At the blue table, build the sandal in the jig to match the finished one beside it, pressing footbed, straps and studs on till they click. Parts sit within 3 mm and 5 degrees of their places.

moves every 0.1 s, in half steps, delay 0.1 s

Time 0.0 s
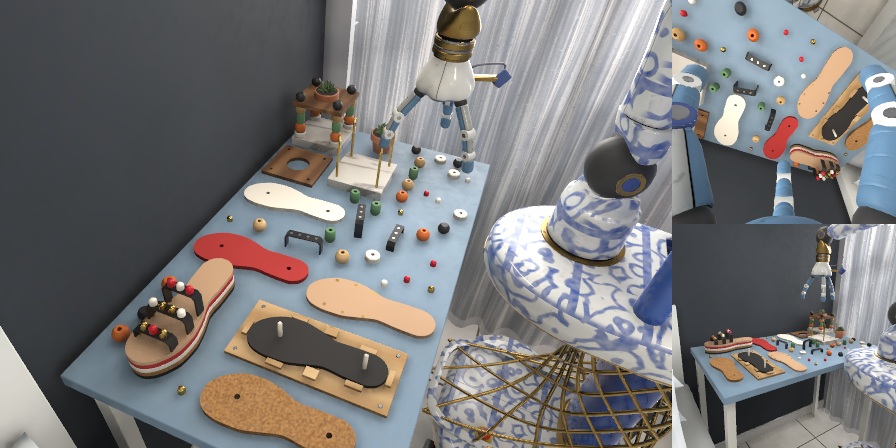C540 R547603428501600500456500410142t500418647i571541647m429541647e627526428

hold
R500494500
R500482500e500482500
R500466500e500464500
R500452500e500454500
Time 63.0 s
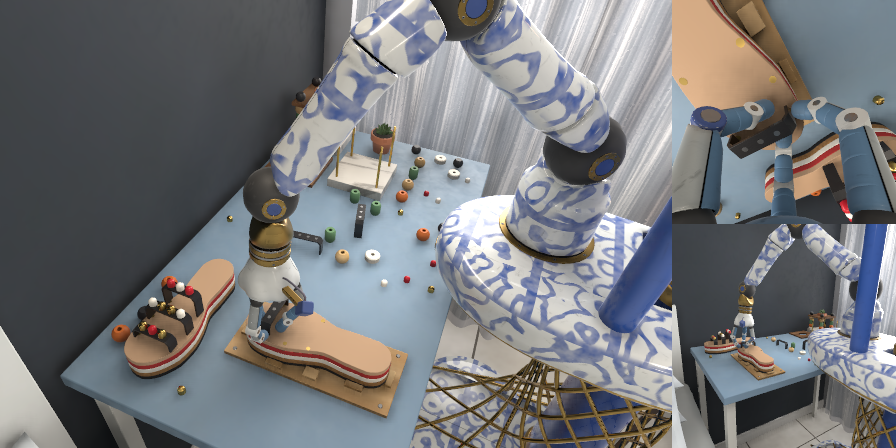C540 R482659371497600491401495486017t500481645i514508644m487507644e536535393

R502462499
R503454503502500499500t500502500i499500500m501500501
R506466517508500497500t500505500i496498500m503498500
R508484529511502496500t500505500m504498500
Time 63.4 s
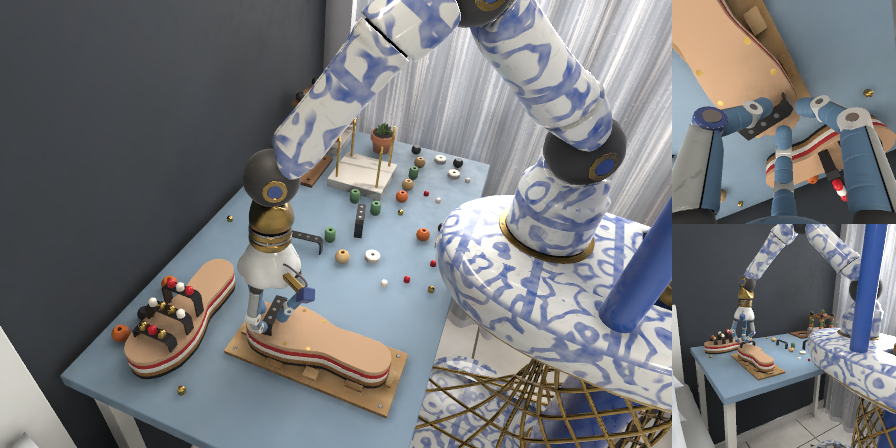C540 R483652371497600491401495486026t500479647i518510647m482510646e539531394

R508494531513502495500t500505500i496498500m504498500
R508498525511502496500t500505500i496497500m504498500
R505500515t500505500i496497500m504498500
R502500506t500505500i496497500m504498500
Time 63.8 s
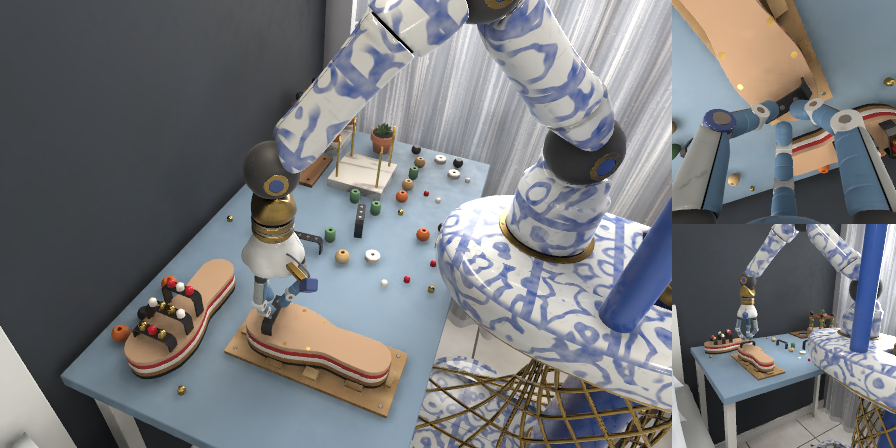C540 R485650377500600500401499486013t500486647i513507647m487507646e541530392

Rt500505500i496498500m504498500
Rt500505500i495498500m504498500
Rt500505500i495498500m504498500
Rt500504500i495497500m504497500
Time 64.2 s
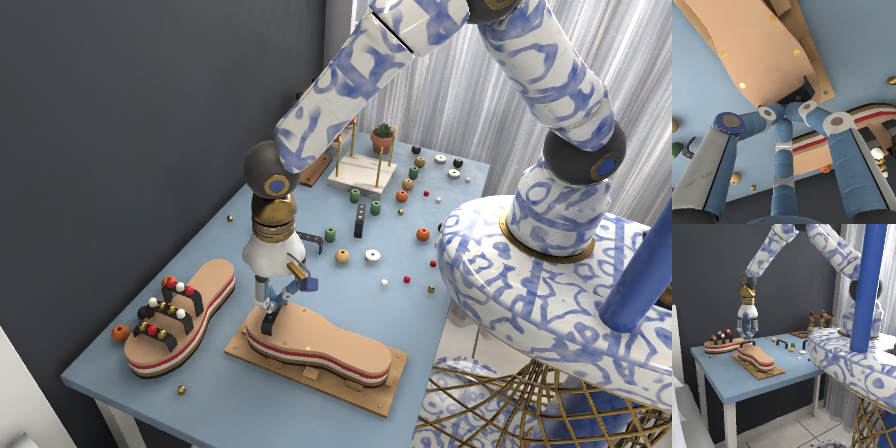C540 R485650378500600500401500486003t500492647i509505647m491505647e541530392

R499500498t500496500i502501500m499500500
R495500485500494500500t500490499i507504499m494503499
R492500471500490500500t500486499i512506499m489506499
R490500463500488500500m490506500
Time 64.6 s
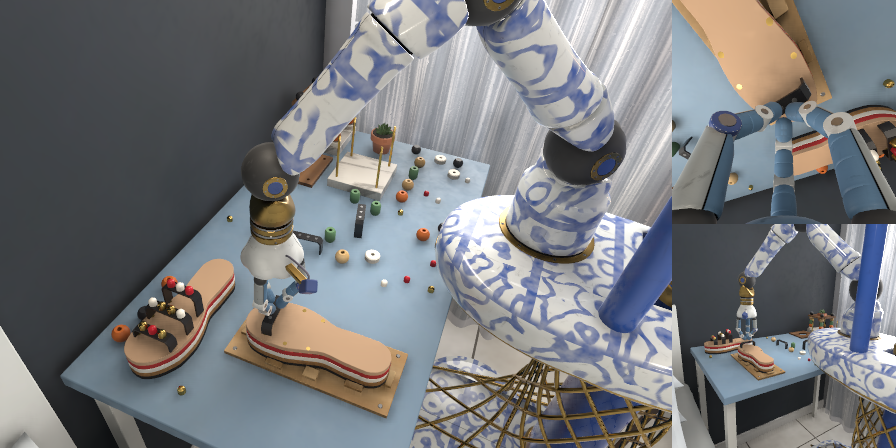C540 R484650376500600500401500484009t500487647i510506647m490506646e541530392

R490498463500488500500
R494500477500492500500i503502500
R497500492500496500500
R500508500
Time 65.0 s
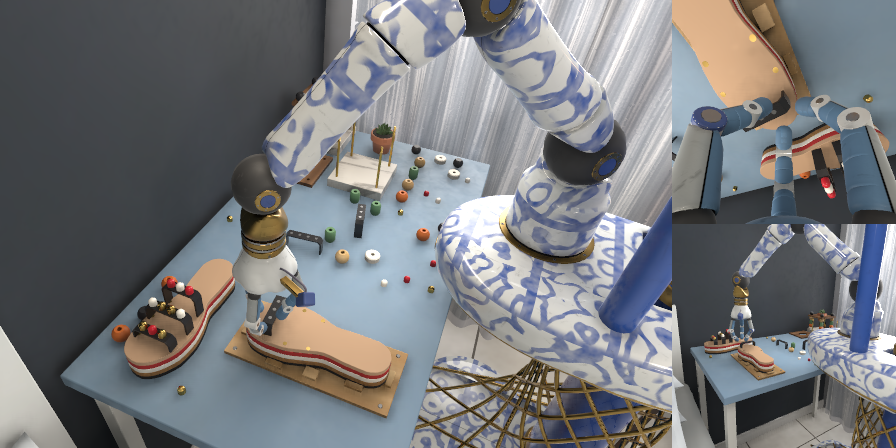C540 R482650370500600500403500478027t500478647i519511647m481511647e540532389

R501516502
R500528500
R500534500
R500532500
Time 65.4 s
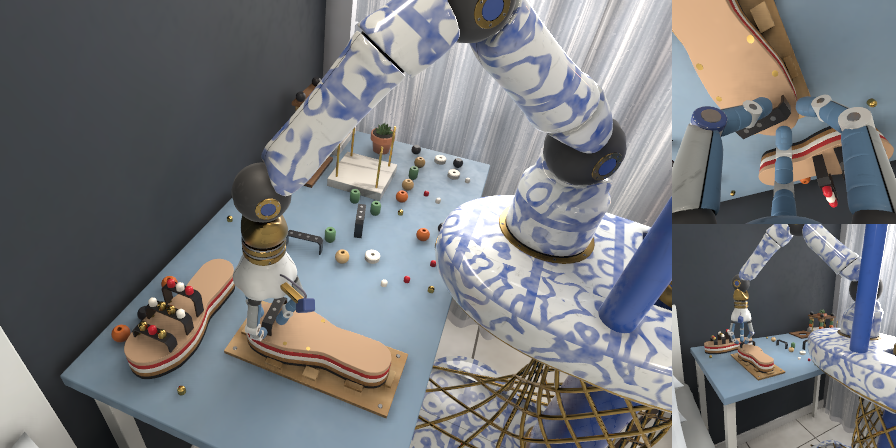C540 R482654370500600500403500477028t500478647i519511647m481511647e538534388

R500524500
hold
R500504500
hold
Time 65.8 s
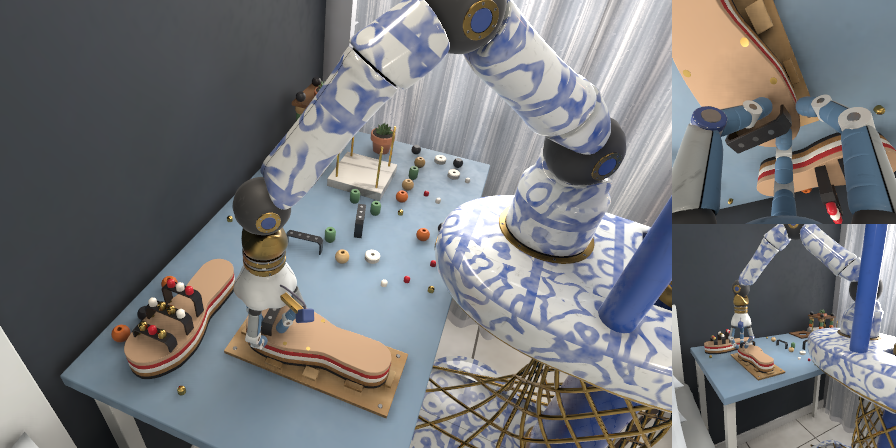C540 R482659370500600500403500477028t500478647i519511647m481511647e536537388

Rt500505500i495497500m505497500
hold
Rt500505500m505497500
Rt500505500i495497500m505497500
Rt500505500i495497500m505497500
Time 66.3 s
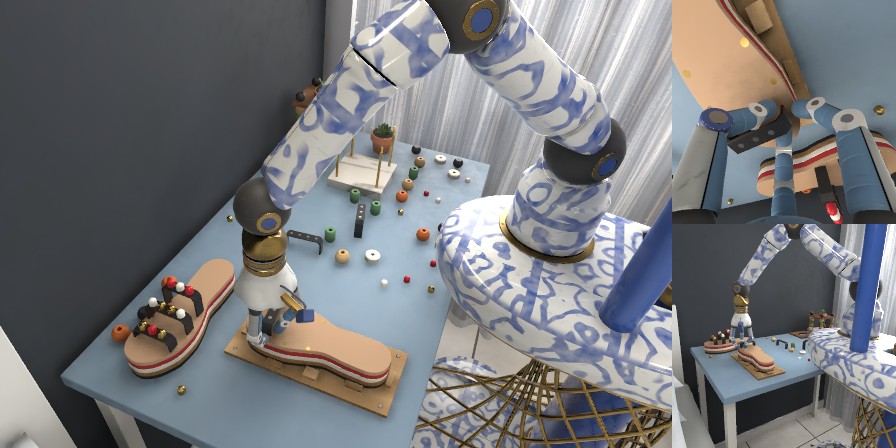C540 R482659370500600500403500477017t500484647i515508647m486508647e536537388

Rt500505500i495497500m505497500
Rt500505500i495497500m505497500
Rt500500499i495497500m501500500
Rt500502499i498499499m503499498
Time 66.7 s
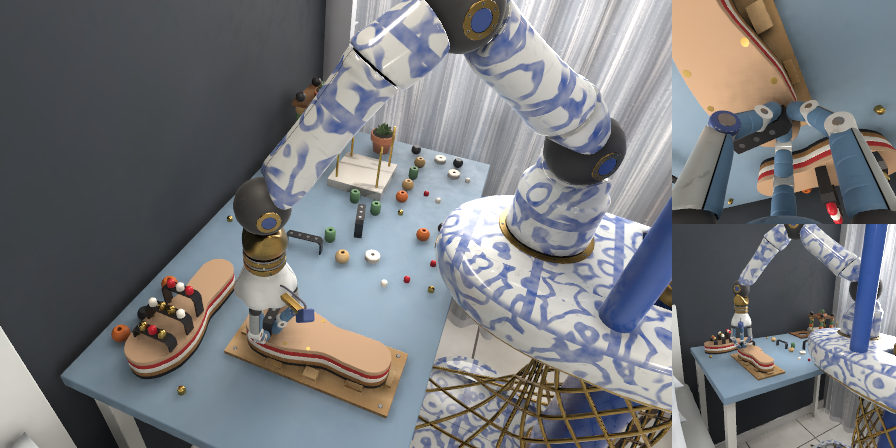C540 R482659370500600500403500477007t500489647i510506648m490505648e536537388

Rt500505498i494497496m508496496
Rt500509496i491495493m512494493
Rt500507497i492495495m509495495
Rm508497496
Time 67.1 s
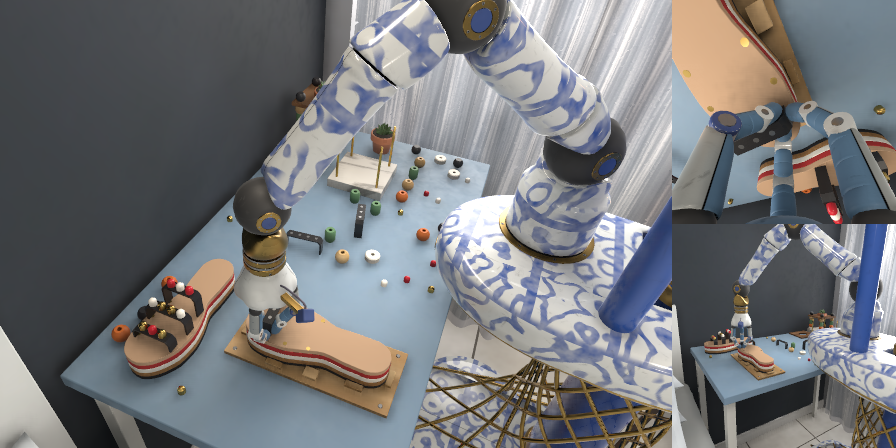C540 R482659370500600500403500477003t500490646i508505646m492503646e536537388

Rm507498497
hold
hold
R501486502500504500500
R499474503500508500500
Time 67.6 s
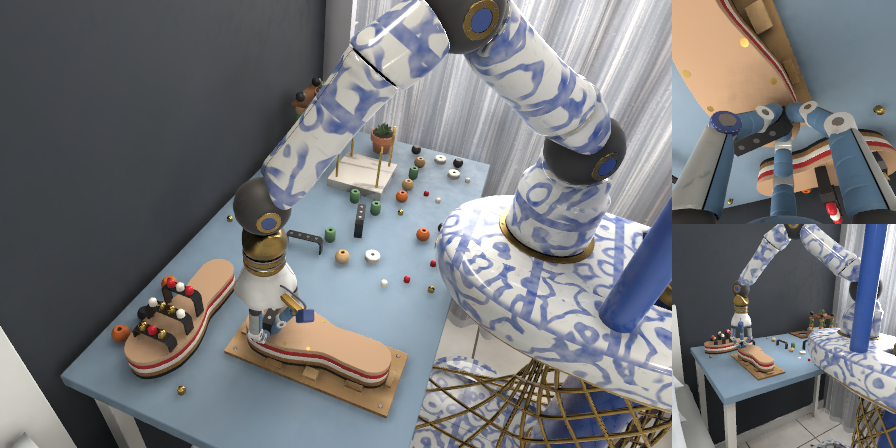C540 R482658370500600500403500477003t500490646i509506646m492504646e536537388

R498476501500512500500
R496486501500516500500i493493495
hold
hold
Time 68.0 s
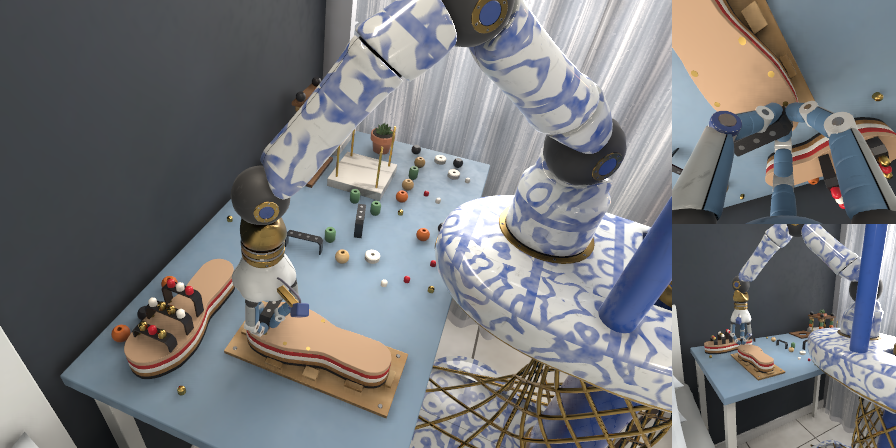C540 R482654370500600500401500487003t500490646i509505646m492504646e538535388

R500498500
hold
Rm507499497
hold
R500506500498500501500t500504498i494494496m506500498
R501514502494502500500m505500498
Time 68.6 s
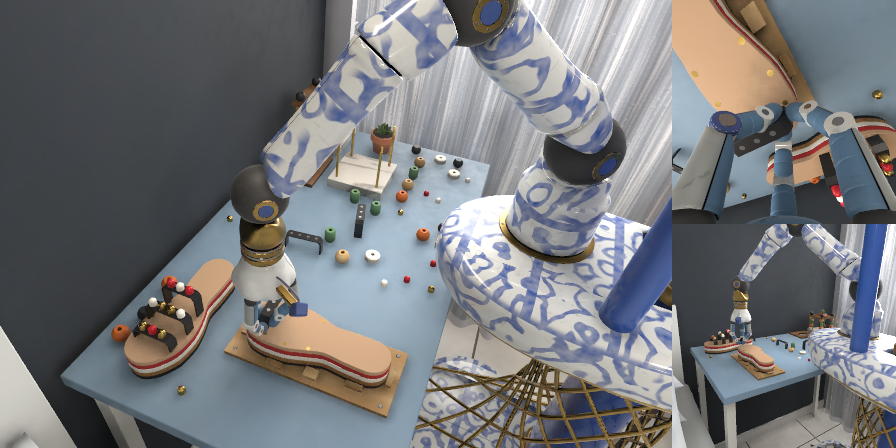C540 R482654370500600500401500487003t500490646i509505646m492504646e538534388

R501520502492502501500i495495497m504500499
R501522502t500503499m504501499
R502516499496500501500i496495497m503501499
R500508500
